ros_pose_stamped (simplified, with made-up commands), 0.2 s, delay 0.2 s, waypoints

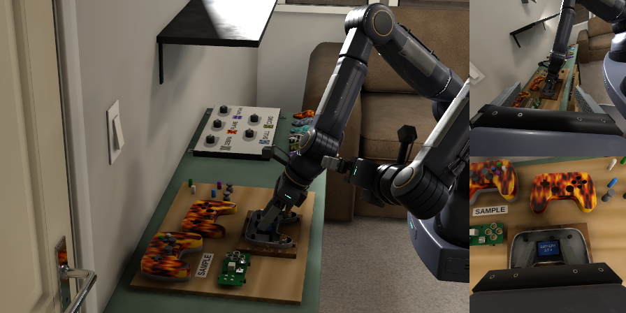R 515 77 876, 52 0 -86, 0 -100 0, 51. L 324 346 1132, 44 -86 -26, -86 -31 -40, 110. Base. Camera 358 1631 1700, 13 -91 -39, -99 -15 1
right_pose: {position: {x: 0.5149, y: 0.0773, z: 0.8756}, orientation: {x: 0.963, y: 0.000, z: 0.268, w: 0.001}}
right_gripper: {position: 0.0506}
left_pose: {position: {x: 0.3236, y: 0.3462, z: 1.1316}, orientation: {x: 0.575, y: -0.550, z: 0.572, w: 0.201}}
left_gripper: {position: 0.1100}
base: {forward: 0.0000, left: 0.0000, turn_left: 0.000}

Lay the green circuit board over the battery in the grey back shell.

right_pose: {position: {x: 0.5271, y: 0.1297, z: 0.8956}, orientation: {x: 0.963, y: 0.000, z: 0.269, w: 0.000}}
right_gripper: {position: 0.0286}
left_pose: {position: {x: 0.3234, y: 0.3457, z: 1.1319}, orientation: {x: 0.574, y: -0.550, z: 0.572, w: 0.201}}
base: {forward: 0.0003, left: 0.0005, turn_left: 0.000}
